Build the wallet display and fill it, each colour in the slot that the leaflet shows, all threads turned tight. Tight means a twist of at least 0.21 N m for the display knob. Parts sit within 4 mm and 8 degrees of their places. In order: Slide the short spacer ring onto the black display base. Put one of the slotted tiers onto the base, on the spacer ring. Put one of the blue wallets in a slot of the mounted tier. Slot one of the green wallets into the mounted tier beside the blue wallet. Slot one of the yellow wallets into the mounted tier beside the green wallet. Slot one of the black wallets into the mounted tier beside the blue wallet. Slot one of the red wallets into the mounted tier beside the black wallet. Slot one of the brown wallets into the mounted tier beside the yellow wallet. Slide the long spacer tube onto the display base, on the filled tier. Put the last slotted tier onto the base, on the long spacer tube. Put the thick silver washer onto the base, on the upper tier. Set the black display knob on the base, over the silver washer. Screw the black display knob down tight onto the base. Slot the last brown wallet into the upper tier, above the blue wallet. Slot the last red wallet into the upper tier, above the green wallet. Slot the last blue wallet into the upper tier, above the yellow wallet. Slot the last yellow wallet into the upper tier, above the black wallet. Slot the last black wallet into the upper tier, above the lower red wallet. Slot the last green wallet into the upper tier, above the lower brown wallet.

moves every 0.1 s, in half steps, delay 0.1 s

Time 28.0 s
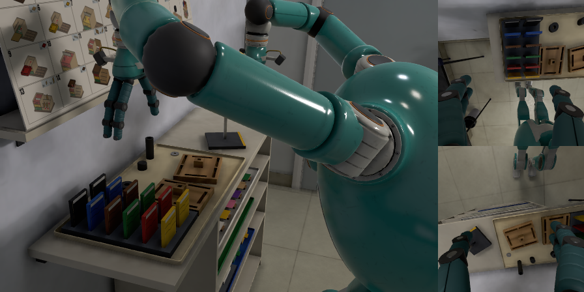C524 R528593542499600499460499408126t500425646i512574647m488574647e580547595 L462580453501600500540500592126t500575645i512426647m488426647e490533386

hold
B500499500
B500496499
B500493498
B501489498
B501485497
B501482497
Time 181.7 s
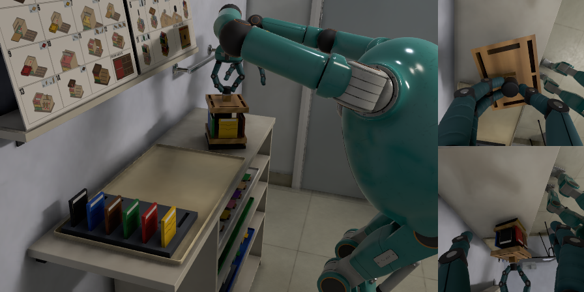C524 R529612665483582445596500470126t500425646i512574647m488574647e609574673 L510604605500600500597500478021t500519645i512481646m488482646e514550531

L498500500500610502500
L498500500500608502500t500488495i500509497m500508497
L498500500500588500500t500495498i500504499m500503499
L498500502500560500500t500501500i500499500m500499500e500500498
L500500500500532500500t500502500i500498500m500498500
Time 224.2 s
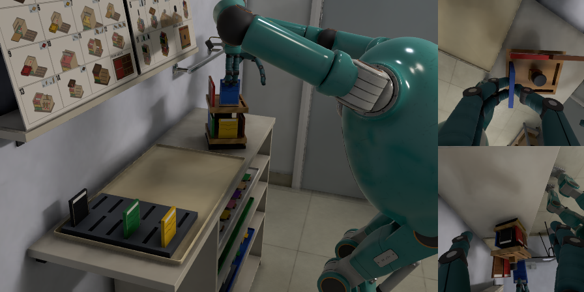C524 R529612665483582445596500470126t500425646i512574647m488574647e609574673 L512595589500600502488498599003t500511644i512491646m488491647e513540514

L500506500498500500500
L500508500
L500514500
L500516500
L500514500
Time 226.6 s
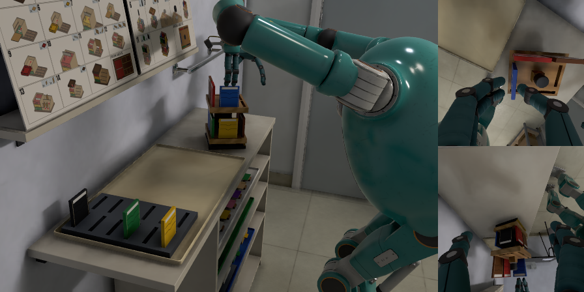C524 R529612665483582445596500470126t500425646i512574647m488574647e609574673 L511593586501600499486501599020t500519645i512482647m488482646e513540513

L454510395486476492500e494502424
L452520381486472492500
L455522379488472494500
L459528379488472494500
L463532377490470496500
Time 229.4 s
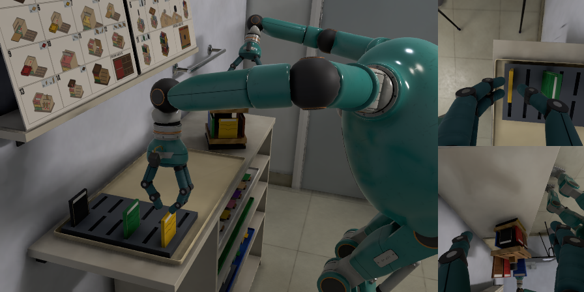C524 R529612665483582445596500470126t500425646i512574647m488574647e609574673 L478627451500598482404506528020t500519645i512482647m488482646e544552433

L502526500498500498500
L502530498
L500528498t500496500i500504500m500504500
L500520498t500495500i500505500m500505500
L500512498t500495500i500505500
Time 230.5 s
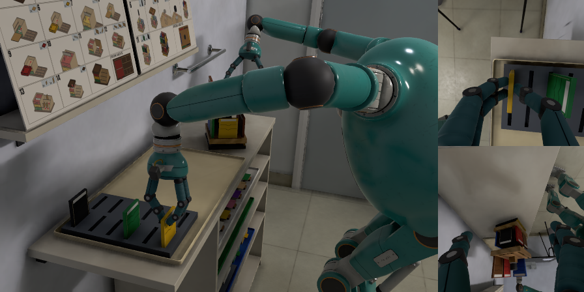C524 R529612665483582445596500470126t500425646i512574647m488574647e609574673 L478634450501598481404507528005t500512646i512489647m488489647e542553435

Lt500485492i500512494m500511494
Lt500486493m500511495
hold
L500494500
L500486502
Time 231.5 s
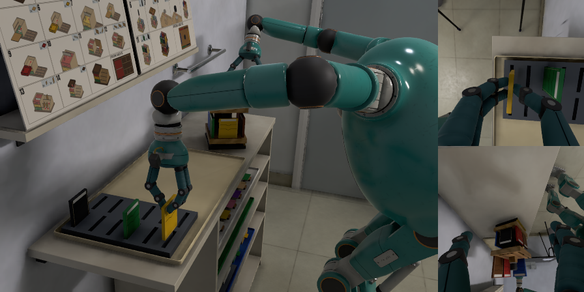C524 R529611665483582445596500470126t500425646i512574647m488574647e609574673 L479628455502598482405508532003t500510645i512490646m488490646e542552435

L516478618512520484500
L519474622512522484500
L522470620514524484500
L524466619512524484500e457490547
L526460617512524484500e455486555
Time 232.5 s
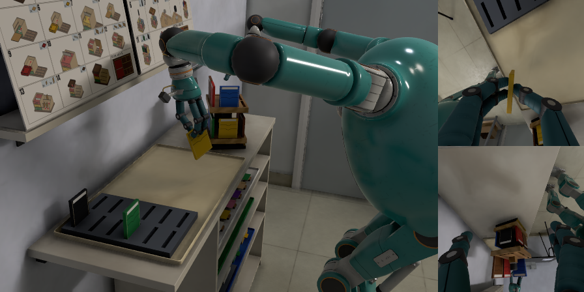C524 R529612665483582445596500470126t500425646i512574647m488574647e609574673 L489608518523597497431519570003t500510645i512490646m488490646e520548460

L514434606508524500500
L514434606508522504500e480470584
L514434606508522504500e488464586
L514434606506522508500e492470588
L516438608506520510500e496472596
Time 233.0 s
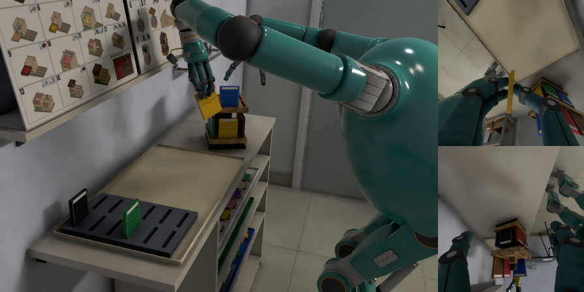C524 R529612665483582445596500470126t500425646i512574647m488574647e609574673 L493590548523597499449513585003t500510645i512490646m488490646e513541483

L518444610506520510500e504472598
L522446614506520512500
L526454615506518516500
L526464617504518518500
L530476619504518520500
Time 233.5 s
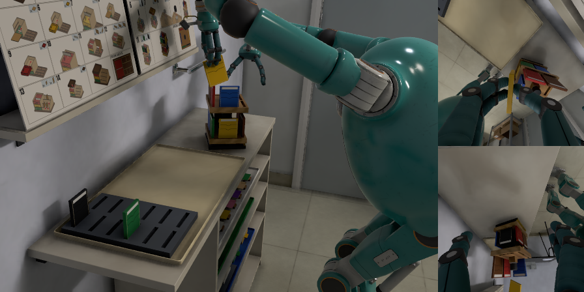C524 R529612665483582445596500470126t500425646i512574647m488574647e609574673 L497575578511599500465504594003t500510645i512490646m488490646e515534510

L531492621502518520500
L532516617498518520500
L532542611494516520500
L524570593492514520500
L516590572490510518500
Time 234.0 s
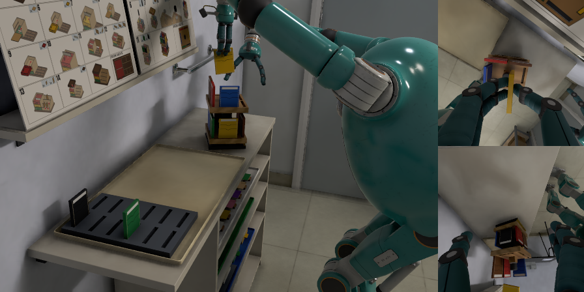C524 R529612665483582445596500470126t500425646i512574647m488574647e609574673 L505575610493600498481501598003t500510645i512490646m488490646e527534541

L507588542490506512500
L502570518494504506500
L498538506498502502500
hold
hold
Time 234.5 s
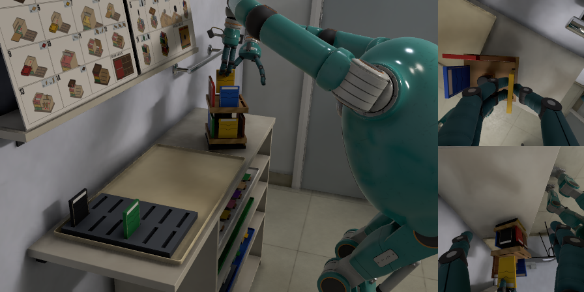C524 R529612665483582445596500470126t500425646i512574647m488574647e609574673 L507594621484598491487507599003t500510645i512490646m488490646e532544554

hold
hold
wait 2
L498506500500498502500
L496510500
L496510500500498502500
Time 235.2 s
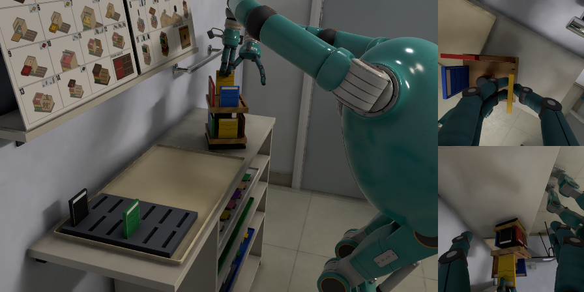C524 R529612665483582445596500470126t500425646i512574647m488574647e609574673 L507595621483598491486507599003t500510645i512490646m488490646e532544554

L498506502
L500508500
L502514500
L500516500
L500514500
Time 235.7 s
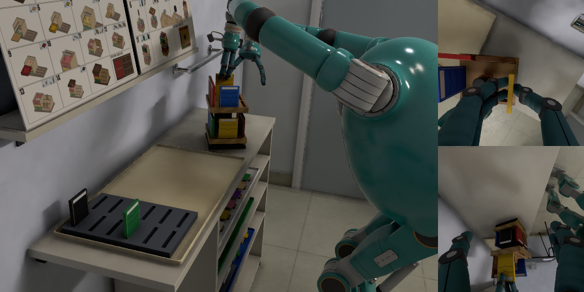C524 R529612665483582445596500470126t500425646i512574647m488574647e609574673 L506598621483598491485507599003t500510645i512490646m488490646e531545554

L500510500
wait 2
Lt500490496i500509497m500508497
Lt500496499i500503499m500503499
Lt500501500i500499500m500499500
Lt500502500i500498500m500498500
Lt500503500i500497500m500497500
Lt500504500i500496500m500496500
L500500500t500506500i500495500m500495500
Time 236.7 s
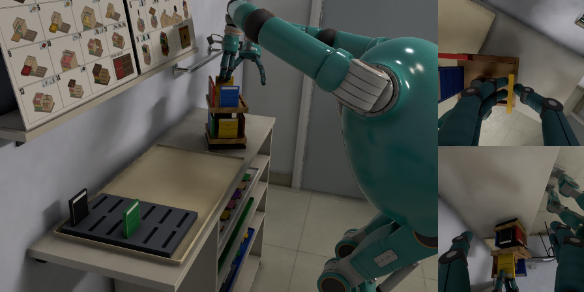C524 R529612665483582445596500470126t500425646i512574647m488574647e609574673 L506600621483598491485507599008t500513645i512488647m488488646e531546553

Li500496500
Li500497500m500497500
hold
hold
hold
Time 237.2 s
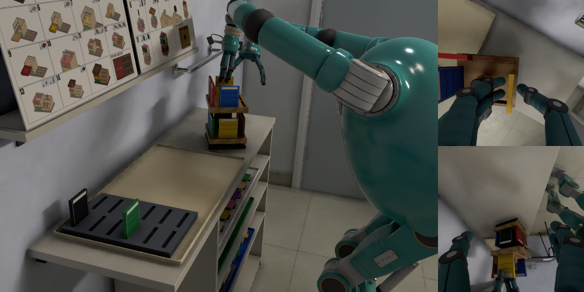C524 R529612665483582445596500470126t500425646i512574647m488574647e609574673 L506600621483598491485507599019t500519645i512483647m488483646e531546553

L500496500
L500476500
L498454496498498500500
L480452480498490500500
L461462457496480502500
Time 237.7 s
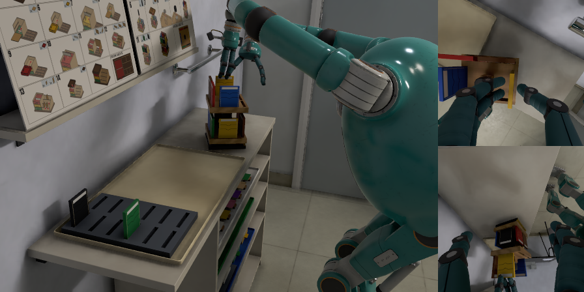C524 R529612665483582445596500470126t500425646i512574647m488574647e609574673 L506595621483598490484507599019t500519645i512482647m488482646e532544554

L441480429492468506500
L432498407488460510500e467482451
L434516397484458516500
L442530395480460520500
L450544395478466522500
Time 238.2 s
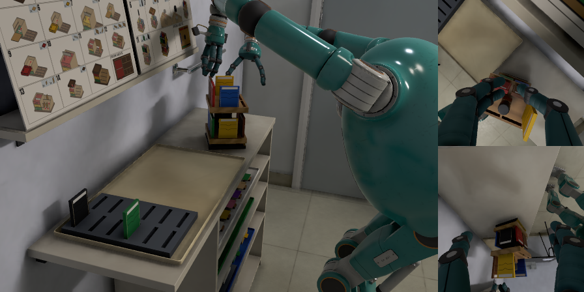C524 R529612665483582445596500470126t500425646i512574647m488574647e609574673 L491591600480595477455513589019t500519645i512482647m488482646e526540543

L456554395476470523500
L460560397476476523500
L460564401476480521500
L458566401478482520500
L456566401480484518500
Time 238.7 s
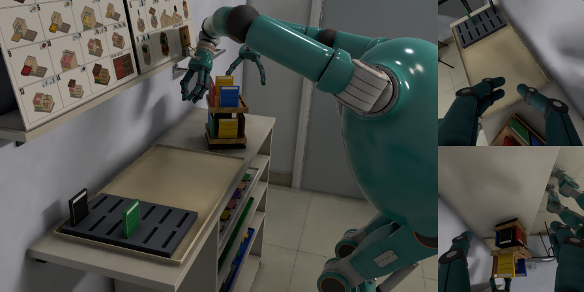C524 R529612665483582445596500470126t500425646i512574647m488574647e609574673 L479606571471582450431518570019t500519645i512482647m488482646e517542530

L454566401482486516500
L450564403484486514500
L446558403486486514500e483528470
L442554401488486514500
L438548401492486512500
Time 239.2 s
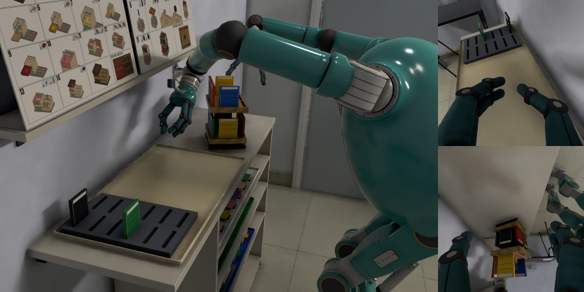C524 R529612665483582445595500470126t500425646i512574647m488574647e609574673 L466623543469567433419518556019t500519645i512482647m488482646e511551521

L436546401494486512500
L432536399496486512500
L430528399496488512500
L430518397496488514500
L430510397498488516500e491534456
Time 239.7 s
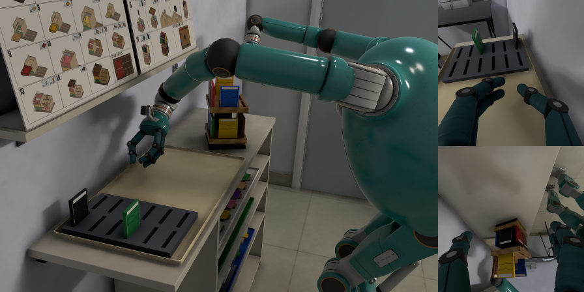C524 R529612665483582445595500470126t500425646i512574647m488574647e609574673 L448633515471559425411511543019t500519645i512482647m488482646e507560511

L430502395500488516500
L434496397500490514500
L448492415500494512500
L463494437500496510500
L481498466
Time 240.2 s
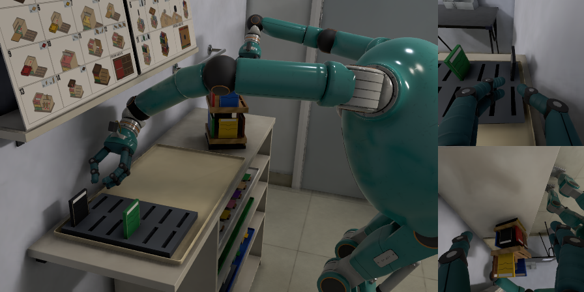C524 R529611665483582445596500470126t500425646i512574647m488574647e609574673 L431634487472555421406500534019t500519645i512482647m488482646e505568501

hold
L500500500
hold
hold
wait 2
L494502486
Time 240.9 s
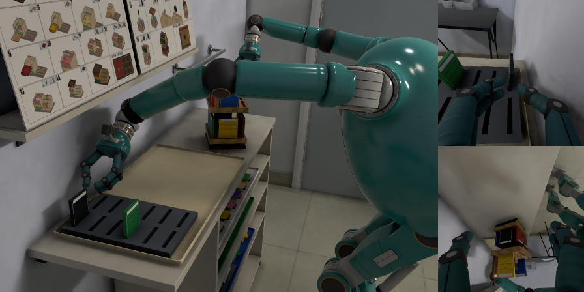C524 R529612665483582445596500470126t500425646i512574647m488574647e609574673 L429633483471554421406498533019t500519645i512482647m488482646e505569499

L487504470500500498500
L485508460
L487510462
L487510464
L489510466t500496500i500504500m500504500
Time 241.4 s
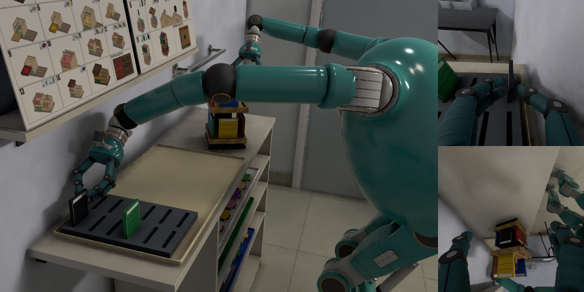C524 R529612665483582445596500470126t500425646i512574647m488574647e609574673 L425635475471554421406499533019t500519645i512482647m488482646e505571497

L493508474t500495500i500505500
L494504482t500495500i500505500m500504500
L496502492t500495500i500505500m500505500
Lt500495500i500505500
Lt500495500i500505500m500505500
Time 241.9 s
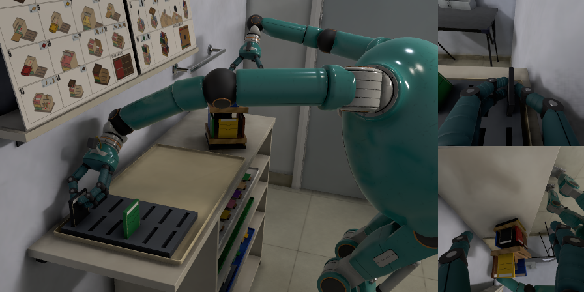C524 R529612665483582445596500470126t500425646i512574647m488574647e609574673 L424636469471554421406499533007t500512645i512488647m488488646e505574496

Lt500501500i500500499m500505500
Lt500496498i500504498m500502499
Lt500490495i500508497m500506497
Lt500484493i500511496m500509496
Lm500510495
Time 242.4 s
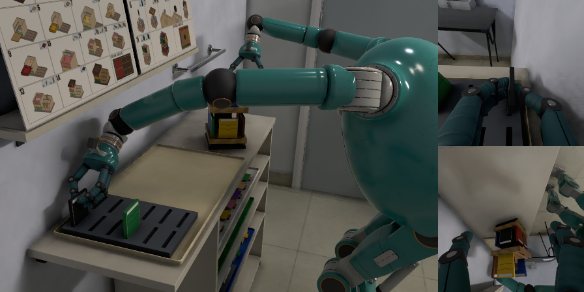C524 R529612665483582445596500470126t500425646i512574647m488574647e609574673 L424636469471554421406498533004t500511645i512490646m488490646e505574496

Lt500485493i500511495m500511495
L500494500
L500486500
L502474504
L506468510498504496500
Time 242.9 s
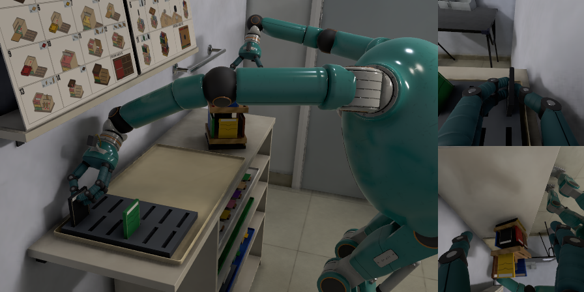C524 R529612665483582445596500470126t500425646i512574647m488574647e609574673 L424634469471554421406498533003t500510645i512490646m488490646e505573495

L513472530494518490500
L525482551490532486500e505454472
L539482563490540484500e511448458
L547478565492546482500e515442452
L553474569500548484500e523440446
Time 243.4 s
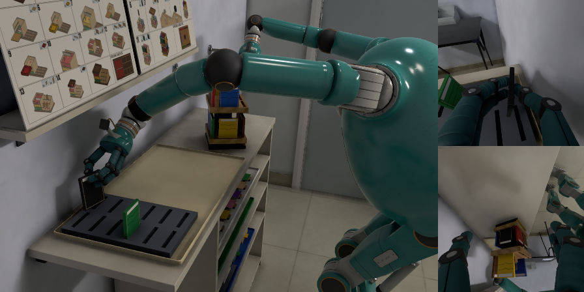C524 R529612665483582445596500470126t500425646i512574647m488574647e609574673 L430628481458553427418511556003t500510645i512490646m488490646e507561489

L556468573510548486500e527444439
L558466579516548488500e529454439
L552458589522546492500
L550458595526544497500
L548454601528544499500
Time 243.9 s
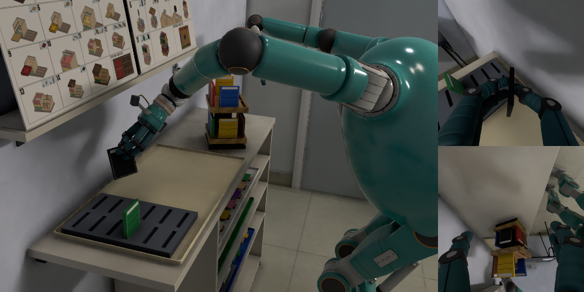C524 R529612665483582445596500470126t500425646i512574647m488574647e609574673 L444619504437566459452508587003t500510645i512490646m488490646e514547473

L546452603528544501500
L546448601526542503500e521482472
L548448599524542505500e516486480
L550446599522542506500e512490486
L552444597520540506500e510488488
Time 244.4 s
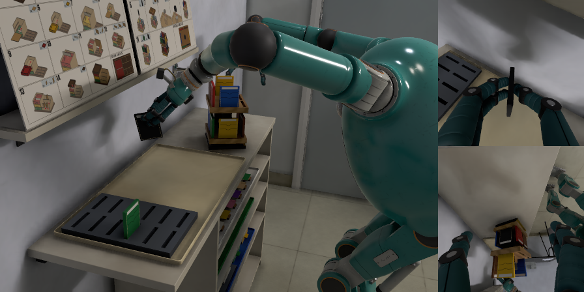C524 R529612665483582445596500470126t500425646i512574647m488574647e609574673 L457606533427568503490485598003t500510645i512490646m488490646e520543464

L556444595520540506500e508490494
L558446591518542508500e506492496
L562446589516542508500e504490500
L566446587514542510500e502488506
L572450586512544510500e502488508
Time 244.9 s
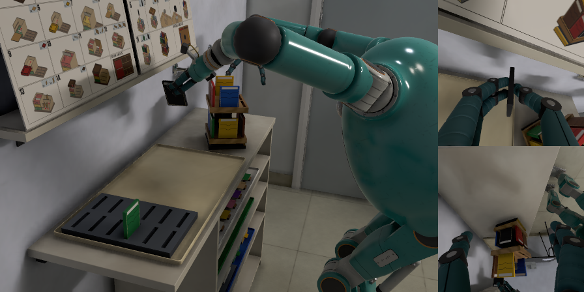C524 R529611665483582445596500470126t500425646i512574647m488574647e609574673 L473590560431559542529469591003t500510645i512490646m488490646e521540463

L576454584510546512500e500488512
L580458582508546512500e496490518
L584464580506546512500e494488524
L588472580504548514500e493484532
L588480580502548516500e489486540
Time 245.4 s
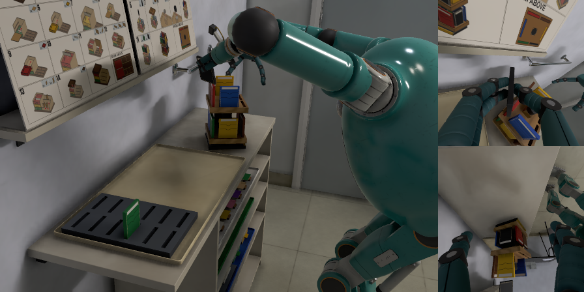C524 R529612665483582445596500470126t500425646i512574647m488574647e609574673 L495579583450548572567470567003t500510645i512490646m488490646e521537468

L590494578498548518500e487486550
L584514576492548518500e485486560
L574532574488548520500e487486572
L559556571486544522500e484494582
L543576565482538522500
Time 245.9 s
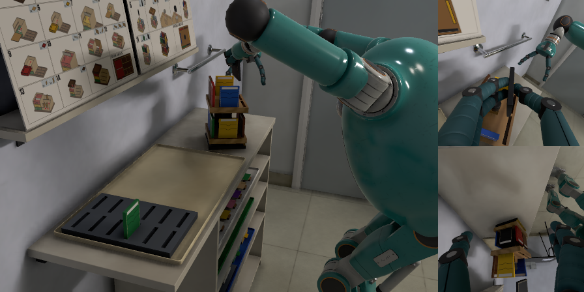C524 R529612665483582445596500470126t500425646i512574647m488574647e609574673 L518581605478547585594487532003t500510645i512490646m488490646e517532483

L523576548484526518500
L505564528490516512500
L498536512496508506500
L498512502
hold
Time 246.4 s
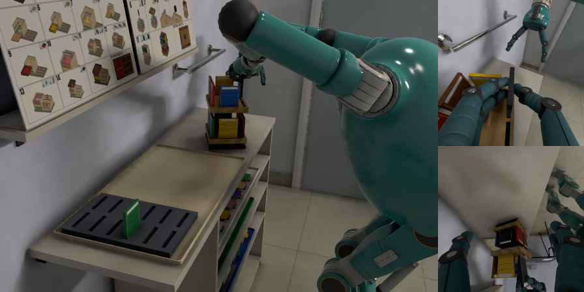C524 R529612665483582445596500470126t500425646i512574647m488574647e609574673 L522597614487554583599501515003t500510645i512490646m488490646e514536499

hold
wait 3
L500504500498498498500
L498510502498496498500
L498510502
L500508500
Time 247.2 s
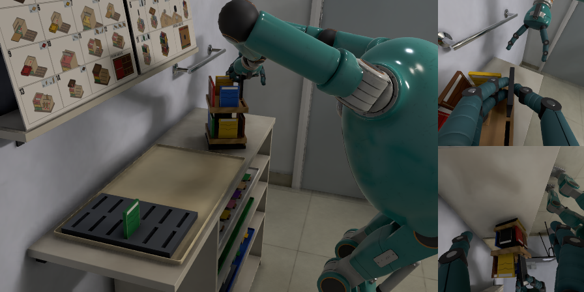C524 R529612665483582445596500470126t500425646i512574647m488574647e609574673 L522598614486555582599500516003t500510645i512490646m488490646e513536500

L500510500
L500514500
L500516500
L500516500e498504504
L500510500e500500504
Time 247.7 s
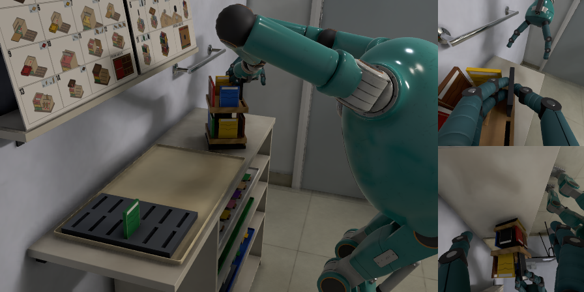C524 R529612665483582445596500470126t500425646i512574647m488574647e609574673 L522601614486555582599501516003t500510645i512490646m488490646e512539501

L500504500e500500502
Le498502498
hold
hold
hold
